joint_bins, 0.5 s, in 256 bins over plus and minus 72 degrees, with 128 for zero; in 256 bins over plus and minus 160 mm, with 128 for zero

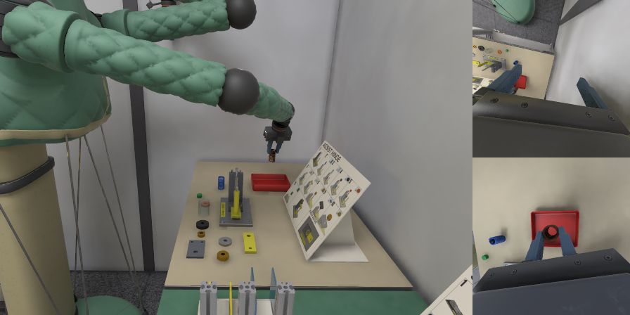R joints 76 -1 -100 66 -84 57 -39, 791 328 176, -9 38 -92, 98 21 -1, 29. L joints 99 -8 63 137 64 102 45, 302 579 640, 0 0 -100, 0 100 0, 110. Torso joints 864. Base. Camera 587 -991 602, 3 94 -33, 100 -2 3

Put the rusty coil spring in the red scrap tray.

122 125 126 120 126 124 123 0 128 128 128 128 128 128 128 255 128 128 128 128
